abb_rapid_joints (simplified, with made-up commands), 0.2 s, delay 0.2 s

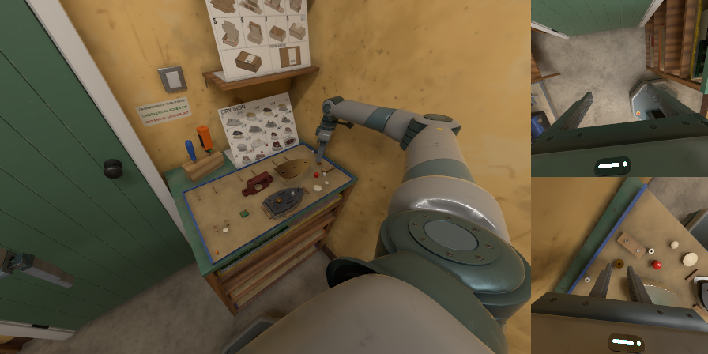R joints 73 73 -79 74 87 -83 -29, 555 -675 63, 0 0 -100, -49 87 0, 35. L joints 74 63 -71 122 87 -98 57, 496 344 143, 0 0 -100, 0 -100 0, 128. Torso joints 732. Base. Head -34 44. Camera 122 -47 620, 59 -40 -70, -56 -83 0
T_ROB_R: MoveAbsJ [72.7,73.4,-79.4,73.5,86.9,-82.7,-29.2], v10, fine, tool0;
T_ROB_R: g_MoveTo 35.2;
T_ROB_L: MoveAbsJ [74.4,63.2,-71.0,122.0,86.7,-97.9,57.4], v10, fine, tool0;
T_ROB_L: g_MoveTo 128.0;
Set_torso [731.8];
Set_base [0.0,0.0,0.0];
Set_head [-34.2,44.3];

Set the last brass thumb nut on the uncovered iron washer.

T_ROB_R: MoveAbsJ [71.0,72.9,-79.7,72.5,86.9,-80.6,-29.7], v40, fine, tool0;
T_ROB_L: MoveAbsJ [74.4,63.2,-71.0,121.9,86.7,-97.9,57.4], v10, fine, tool0;
